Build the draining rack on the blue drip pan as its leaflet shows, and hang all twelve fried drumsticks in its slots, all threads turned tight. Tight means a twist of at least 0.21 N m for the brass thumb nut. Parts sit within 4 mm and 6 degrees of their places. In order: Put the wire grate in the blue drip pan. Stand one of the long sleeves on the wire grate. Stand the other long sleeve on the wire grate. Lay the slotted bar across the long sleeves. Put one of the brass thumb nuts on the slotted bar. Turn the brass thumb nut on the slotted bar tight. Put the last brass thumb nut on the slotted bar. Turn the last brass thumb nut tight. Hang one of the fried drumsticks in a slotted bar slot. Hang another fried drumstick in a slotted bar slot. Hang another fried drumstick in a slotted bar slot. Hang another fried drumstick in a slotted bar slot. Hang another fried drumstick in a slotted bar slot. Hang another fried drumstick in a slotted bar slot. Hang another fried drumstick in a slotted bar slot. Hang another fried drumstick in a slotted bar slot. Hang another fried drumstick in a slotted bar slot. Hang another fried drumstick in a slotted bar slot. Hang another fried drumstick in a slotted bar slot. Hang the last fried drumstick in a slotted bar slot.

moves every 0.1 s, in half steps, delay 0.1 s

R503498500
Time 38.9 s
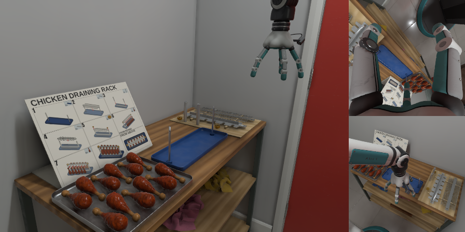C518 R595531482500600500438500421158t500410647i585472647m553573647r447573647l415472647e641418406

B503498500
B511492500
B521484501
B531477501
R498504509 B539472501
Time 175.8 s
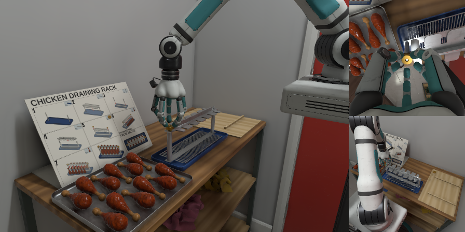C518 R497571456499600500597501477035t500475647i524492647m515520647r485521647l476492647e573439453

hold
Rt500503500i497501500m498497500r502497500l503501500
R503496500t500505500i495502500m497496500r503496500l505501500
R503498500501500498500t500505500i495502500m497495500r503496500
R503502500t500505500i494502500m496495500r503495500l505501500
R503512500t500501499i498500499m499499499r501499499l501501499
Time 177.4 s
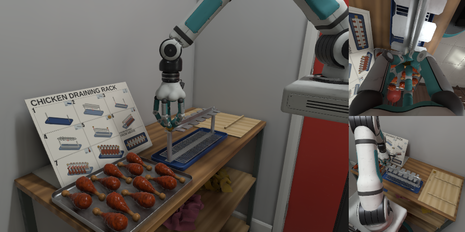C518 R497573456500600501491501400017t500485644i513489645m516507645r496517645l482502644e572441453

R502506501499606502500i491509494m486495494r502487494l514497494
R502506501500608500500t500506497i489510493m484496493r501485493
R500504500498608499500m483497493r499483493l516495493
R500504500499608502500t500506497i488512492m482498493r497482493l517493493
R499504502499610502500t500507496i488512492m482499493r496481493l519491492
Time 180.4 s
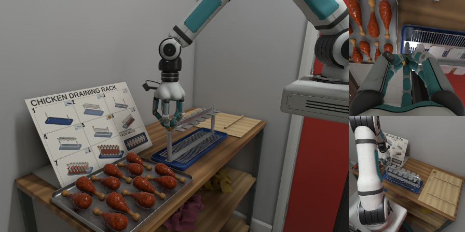C518 R497572456500600500599500512023t500479647i520496647m511515646r489515646l481491647e572440453

R503490500502466501500t500494500i505497500m508512502r492511502l494500500
R503496500502442501500t500499500i501496500m502501500r499502500
R503498500500424500500m498496499r502497499l500502500
R502498501500416500500r503496499
R502498501500414500500t500501500m498497499
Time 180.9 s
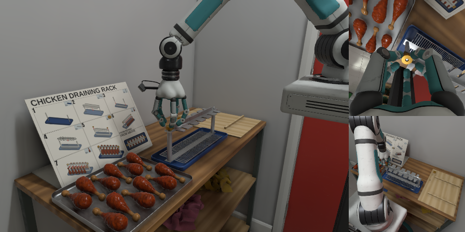C518 R497571456500600500571500570039t500473647i525492647m516523647r484522647l475491647e573440453

R504498501500422500500
R504498501500434500500
R503504500500456500500
R502512501500482500500
R502516501
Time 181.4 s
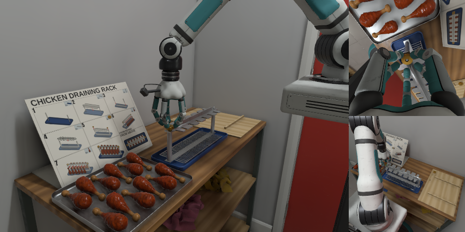C518 R497573456500600500536500593037t500474647i525492647m515522647r484521647l475492647e572440453

R503514500
R503508500
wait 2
Rt500501500i499500500r501499500l501501500
Rt500505500i496501500m498496500r503496500l505502500
Rt500505500i495502500m496494500
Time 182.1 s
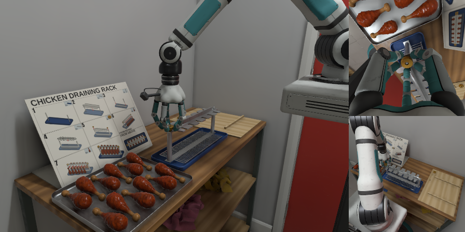C518 R497575456500600500537500593033t500477647i523492647m514520647r485520647l477493647e571441453

Rt500505500i495502500m497496500r504495500l506502500
Rt500505500i495502500m497496500r504495500l506502500
Rt500501500i495502500m500499500r504495500l501500500
Rt500505497i493502496m496494496r504495496l508503495
Rt500510494i486504491m491487491r509489491l516505490
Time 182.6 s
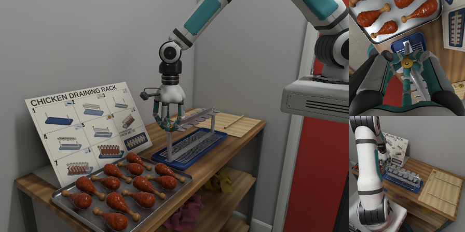C518 R497575456500600500537500593025t500480647i520494648m512517647r488516648l480493648e571441453

Rt500514492i480506487m488483488r512485488l521507487
Rt500510495i485504492m491488493r509489493l516505492
Rm491489493
R503496500500510500500
R503498500500524500500r509489493
R502498501500532500500
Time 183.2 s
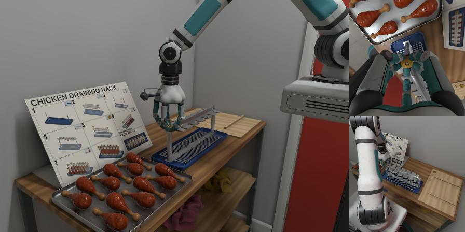C518 R497575456500600500542500591023t500481646i519494646m513515646r489516646l481494647e571442453

R502496501499534502500t500511494i484505491m488488491r508487491l517503490
R502496501499536502500t500513493i483507489m485488490r508484490l520503489
R502498501500536500500t500514492i481509488m483487488r508482489l521502488
R502496501500536500500i481511488m481488488r506481489l521501488
R502496501502536501500i482512488m480489488r505480489l521498489
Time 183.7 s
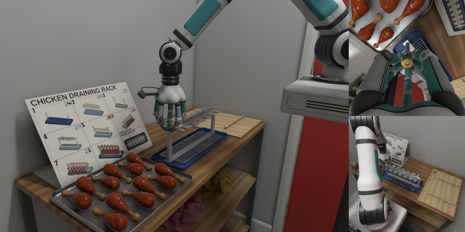C518 R497575455500600500568500573024t500481646i517491646m516513646r493518646l482497646e571442453

R503496502502526501500i484513489m479490489r504479489l522496489
Ri486515490r503478489l523494488
Ri487517490m478491489r502478489
Rr501477488l524493487
R503496500i487518489l524493487
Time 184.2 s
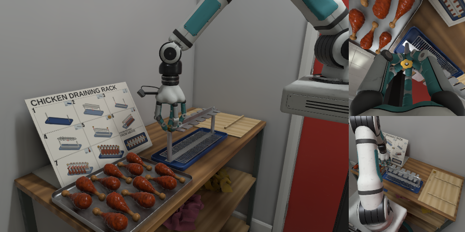C518 R497575456500600500578500563023t500481646i516490645m512514646r493518646l481497646e571441453

Rt501515492i487519489m482489489r500476488l524493487
hold
R503494500t501515492i487520489r499476488
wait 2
Rt500510495i490511493m490491493r501484492l515501492
Rt500502499i498503499m497498499r500496499l504500499
Rt500499500i500499500m500501500r500501500l499500500
Ri501500500m500501500
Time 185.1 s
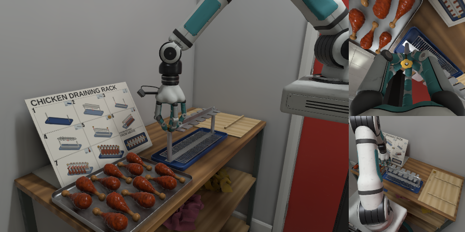C518 R497575456500600500578500563026t500479647i518490646m513516647r492520646l480494647e571441453

Rt500499499r499500499
Ri501500499m500501499l500499499
Rt500498499i502500499m501502499r498501499l498498499
Rt500498500i502500499r497501500
Rl498499500
Ri502500500
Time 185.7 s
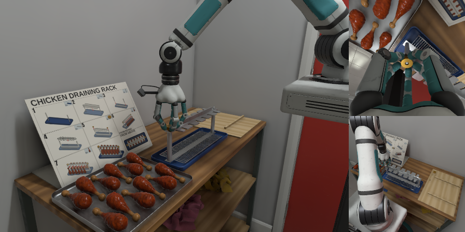C518 R497575456500600500578500562031t500477646i521491646m514519646r488521646l478492646e571441453

Ri502501501m500501501r498500501
Rt500499501i502502501r497499501
Ri502502501m500501501
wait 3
R504500501
hold
hold
R503498500500474500500m501500500l499500500
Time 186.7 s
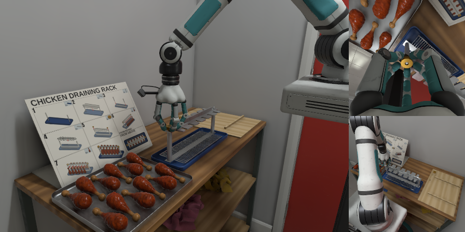C518 R497575456500600500578500562033t500476647i523492646m514520647r486520647l478492646e571441453

R503498500500448500500t500499500i501500500m501501500r499500500
R502498501500434500500
R502498501500432500500l499500500
R503496500500456500500
R503496500
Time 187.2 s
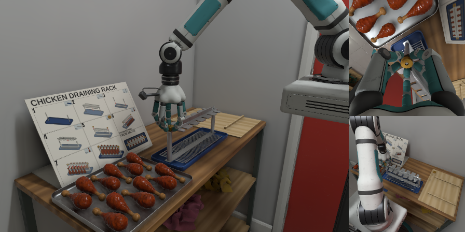C518 R497575456500600500537500593034t500475647i523492646m515520647r485520647l476492646e571441453

hold
hold
Rt500504500i497501500m498497500r503497500l503501500
Rt500505500i496502500m497496500r504496500l504501500
Rt500506500i496502500m497496500r504496500
Rt500506500i495502500m497496500r504495500l504502500
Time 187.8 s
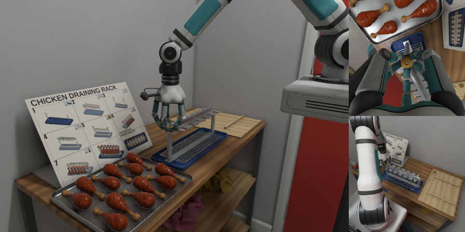C518 R497575456500600500537500593028t500478647i521493647m513518647r487517647l479493646e571441453

Rt500501500i499500500m498498500l504502500
Rt500506497i492502496m495493496r506493495l507502496
Rt500511493i485505491m490487491r510486490l514504492
Rt500516490i479507486m487482486r514482485l520506487
Rt500515491i480506488m487483487r513483487
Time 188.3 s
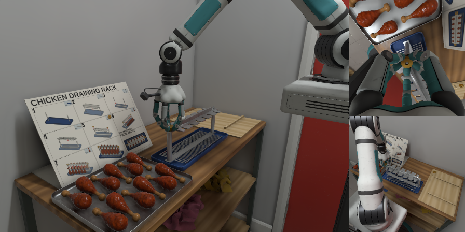C518 R497575456500600500537500593023t500481647i519494646m512516646r488515647l481493646e571441453

Rm487484488l519506489
R503496500500506500500
R503496500500520500500
R502496501499532502500
R502496501499536502500
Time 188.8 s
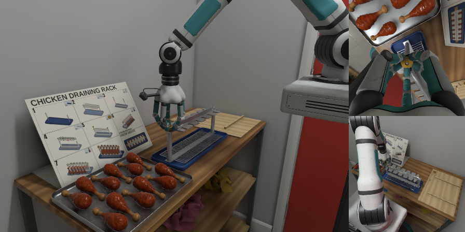C518 R497575456500600500549500587023t500481646i518493646m514514646r490516646l481495646e571441453

R502496501500536500500
R502496501500534500500t500514492i482509489m483487488r509481488l518502490
R502496501500534500500i482510489m481488488r507480488l518500490
R502496501500536500500i483512489m479489488r505479488l518498490
R503496502500530500500
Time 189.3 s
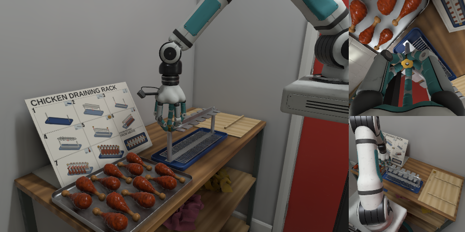C518 R497575456500600500574500568024t500481646i516490645m516512646r493518646l481498645e571442453

Rt500515492i486515490m478491488r503477488l519495490
Ri487517490l521494490
Ri488518490m478492488r502476487l521493489
hold
Rt500508496i493507495m491494495r503489494l510499495
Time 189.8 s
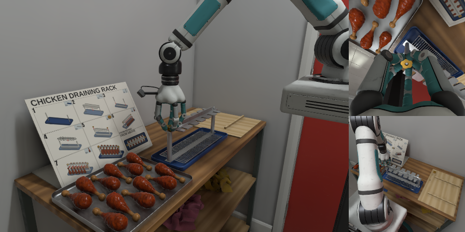C518 R497575456500600500577500563022t500480646i516490645m511515646r493518646l481496645e571441453

Rt500501500i499500500m503498500r501500500l500502500
Rt500499500i500499500m503499500r500501500l499502500
Ri501500500m503499500r499500500l499501500
Rt500500499r498500499
Rt500499499i501501499m502499499l499500499
Rt500498499i502501499m502501499r497502500l498499499
Rl498499500
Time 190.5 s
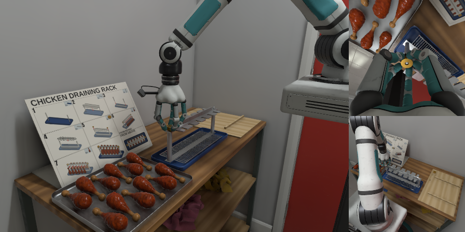C518 R497575456500600500578500563028t500477646i518488646m516515646r492520646l479497645e571441453

Rm501501500r499501501
Rl500500501
Ri502502501m499502501r498500501l500499501
Rt500500501i503503501m498503501r496499500l500498501
Rl500497501
Ri502502501m498502501r497499500
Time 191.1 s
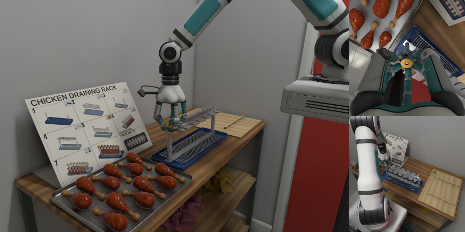C518 R497575456500600500578500563032t500476647i522491646m516518646r487520647l477494647e571441453

hold
R503498500500488500500t500499500i502501501m500502500r498500500l499499500
R503498500500462500500m500501500
R502498501500442500500
R502498501499430502500
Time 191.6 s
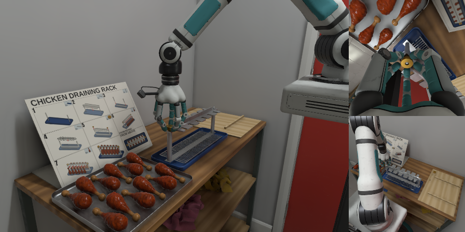C518 R497575456500600500554500584034t500475647i523492647m515520647r485520647l476493647e571442453

R503498500499442502500
R503496500500472500500
hold
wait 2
Rt500504500i496501500m497497500r503497500l504501500
Rt500506500i495502500m496496500r503496500l505501500
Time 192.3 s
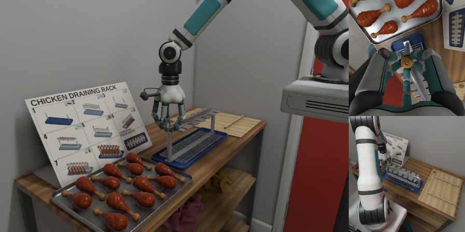C518 R497575456500600500537500593034t500475647i524492647m515520647r485520647l476493647e571441453

Ri495502500m496496500r504496500l506501500
Rt500506500i494502500m496495500r504496500l506502500
Rt500504498i495501497m497495497r503496498l505502497
Rt500510495i486504492m491488492r508489493l514505492
Rt500515491i478507486m487481486r513483487l522507486
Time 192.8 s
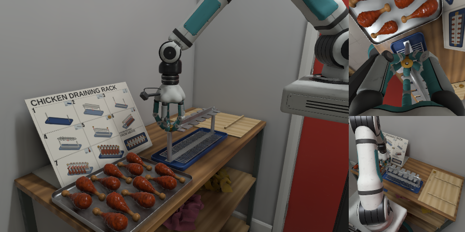C518 R497575456500600500537500593025t500480647i520494647m512517648r488516647l480494648e571441453

Rt500516491i478507486m486481486r513483487l522507486
Rt500516490i477507486m486481485r514482486l523507485
Rm485481485
R503496502502508501500
R504496501502522501500
R503496500500530500500
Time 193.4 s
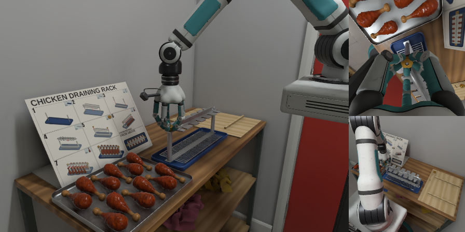C518 R497575456500600500541500591022t500481646i519494646m513515646r489515646l481495646e571441453

R502496501500534500500
R502496501499536502500m482483486r511481487l523504487
R502496501499536502500i478510486m480485486r509480487l523503487
R502496501500536500500i478511485m478486485r507479487l522501487
R502496501500536500500i479513485m477487485r506478487l522499487
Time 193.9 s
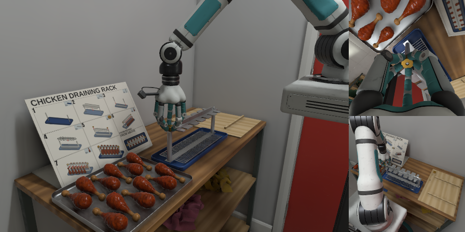C518 R497575455500600500567500574023t500481646i517491646m517512646r493518646l482498646e571441453

R503496502500528500500i480514486m476488485r505477487l523497487
R504496501500514500500i483516487m476489486r504476487l525495487
Rt501517490i484518487m475490486l526494486
Ri485519487r503475486l526493486
hold
Rt500509496i491508494m488493494r504488494l513500494
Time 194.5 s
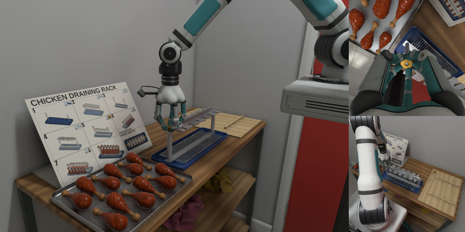C518 R497575456500600500578500563023t500481646i515490645m515513646r493518646l481496646e571441453

Rt500499500i500499500m500499500r501500500l500502500
Rm501500500r499500500l499502500
Ri501500500m500501500r499500500
Rt500500499l499500499
Rt500499499i501501499m499502499r498500499
Rt500498499i502501499m500503499r497502499l497499499
Rt500498500i502501499l498499500
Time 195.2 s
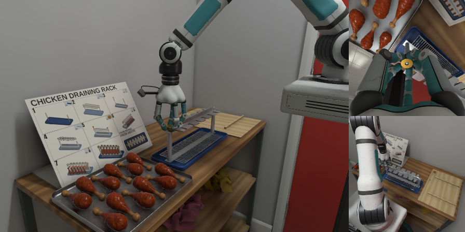C518 R497575456500600500578500562029t500478646i518488645m517514646r492520645l478497646e571441453

hold
Ri501500500
Rm500499500
Rm499500500r500499500
Ri502502501m498502500r498499501l500498500
Ri503503501m498503501r497498501l500497500
Ri503503501m498503501r497499501
R502498501500486500500t500499501i503502501m499503501r497500501l499498501
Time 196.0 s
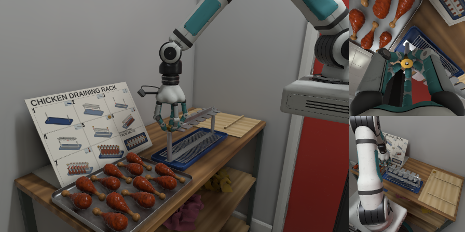C518 R497575456500600500578500562032t500476646i521490646m516518646r488521646l477494646e571441453

R502498501500462500500
R503498500500442500500t500499500r498500500
R503496500500430500500l500499500
R503496500500442500500
R503498500500472500500
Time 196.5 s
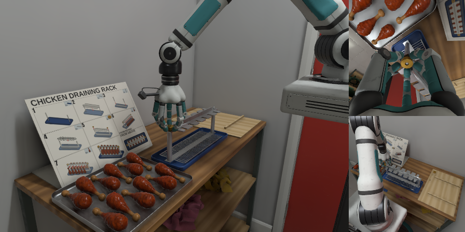C518 R497575456500600500543500590034t500475647i523492646m515520647r485520646l476493647e571441453

hold
hold
hold
Rt500503500i497502500m498498500r502498500l503501500
Rt500505500i496502500m497496500r503497500l505502500
Ri495502500m497496500r503497500
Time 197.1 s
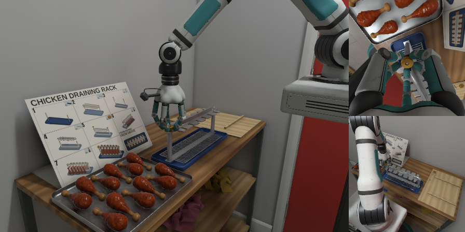C518 R497575456500600500537500593030t500477646i522493647m514519647r486519646l478493647e571442453

Rt500505500i495502500m497496500r503496500l505502500
Rt500505500i500500499m499500500r503496500l501500500
Rt500499500i500500499m500500499r503496500
R503498502t500507496i489503494m493490494r506492495l511504494
Rt500513492i479507489m487482488r511485489l520507488
Rt500515492i479507489r511485489l521507488
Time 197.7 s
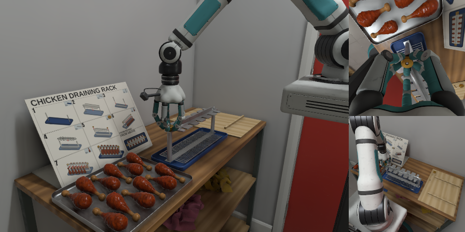C518 R497575456500600500537500593024t500480647i520493646m512516646r488515647l481494647e571442453

Rm488485490r511486490
Rl520506489
hold
R503496500499508502500i481505490
R503496500499522502500
R502496501500530500500
R502496501500534500500t500515492i478507487m485484488r511483488l522505487
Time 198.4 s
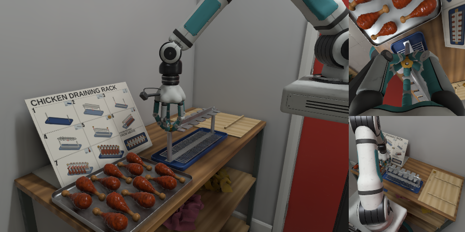C518 R497575456500600500546500589023t500481646i519493647m514515646r490516646l481495647e571441453

R502496501500536500500t500517490i476509485m482482485r511481486l525504485
R502496501502536501500t500519489i474511483m479481483r511478484l527504483
R502496501502536501500i475513483m477483483r510477484l526502484
R500496503500536500500r508476484l526500484
R502496504500528500500i476515483m474485483r506475484l526498484
